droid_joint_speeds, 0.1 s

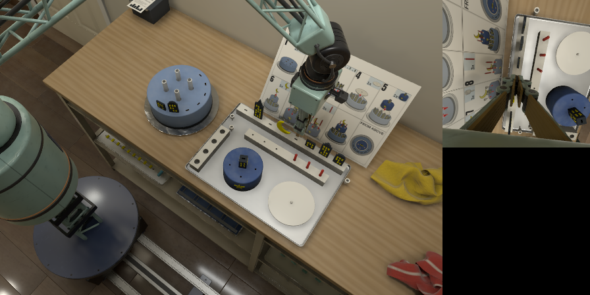R joints 49 53 86 0 40 41, 610 -674 115, 1 0 -100, -100 2 -1, 4. Torso joints 220. Base. Camera 18 -824 1044, 37 30 -88, 58 -81 -3

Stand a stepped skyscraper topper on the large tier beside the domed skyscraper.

[-0.05, -0.34, 0.31, 0.00, 0.04, -0.32, 0.97, 0.000, 0.000, 0.000, 0.00]
